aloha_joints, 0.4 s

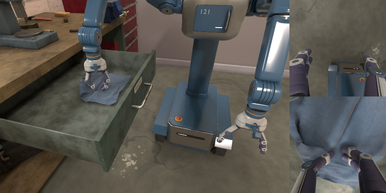R joints 136 40 92 136 42 60, 521 -452 645, 2 -3 -100, -55 83 -3, 15, tips 0 -17 146, 12 15 146, -12 16 146. L joints 113 -7 82 6 -26 92, 589 176 540, 5 -1 -100, 1 -100 1, 126, tips 0 75 145, 12 -74 147, -12 -74 147. Torso joints 484. Camera 1103 -30 1085, -76 -26 -59, -30 95 -3
[1.970, -0.121, 1.440, 0.102, -0.460, 1.602, 1.00, 0.000, 0.075, 0.145, 0.012, -0.074, 0.147, -0.012, -0.074, 0.147, 2.369, 0.706, 1.609, 2.365, 0.736, 1.053, 0.12, 0.000, -0.017, 0.146, 0.012, 0.015, 0.146, -0.012, 0.016, 0.146, 0.484]

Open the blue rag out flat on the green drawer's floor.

[1.969, -0.122, 1.437, 0.101, -0.462, 1.604, 1.00, 0.000, 0.075, 0.145, 0.012, -0.074, 0.147, -0.012, -0.074, 0.147, 2.360, 0.709, 1.594, 2.375, 0.738, 1.037, 0.59, 0.000, -0.047, 0.146, 0.012, 0.054, 0.145, -0.012, 0.053, 0.145, 0.484]
